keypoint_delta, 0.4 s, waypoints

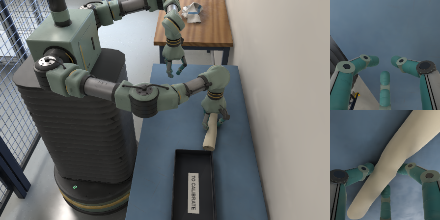R 174 841 792, 0 100 0, -99 0 13, 43, tips 0 -30 147, 25 16 147, -25 16 147. L 24 768 1043, 0 100 0, 100 0 9, 25, tips 0 20 147, 17 -10 146, -18 -10 146. Base. Camera 1661, -1 69 72, 100 2 0

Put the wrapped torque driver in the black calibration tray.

R503504500479500502521500497t500514495i487491494m514490495 L500500500t500500500i500500500m500500500 B500500500
